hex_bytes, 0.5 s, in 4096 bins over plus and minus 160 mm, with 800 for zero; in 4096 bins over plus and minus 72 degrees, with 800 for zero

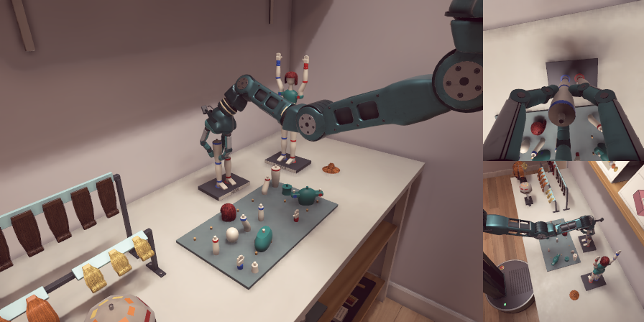R -90 457 1003, -15 98 11, 97 13 19, 20, tips 0 -17 152, 15 9 151, -17 10 152. Base. Camera 596, -1 44 90, 100 2 0

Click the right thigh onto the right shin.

7FF7FF7F7800800800F3580070D87491889989F6CA8A88B6800800800
